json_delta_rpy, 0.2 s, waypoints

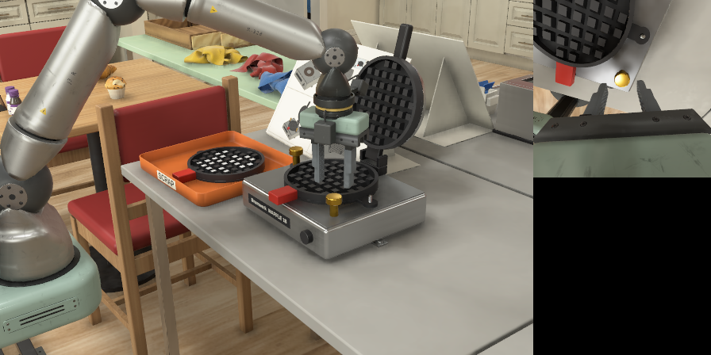R 510 -301 145, 0 0 -100, 42 -91 0, 46. Camera -157 -1135 607, 49 78 -40, 83 -55 -4

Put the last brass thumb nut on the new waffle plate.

{"arm": {"position": {"x": -0.1, "y": 0.1, "z": -14.0}, "rotation": {"roll": 0.0, "pitch": 0.0, "yaw": -0.2}, "grip": 0.39}}
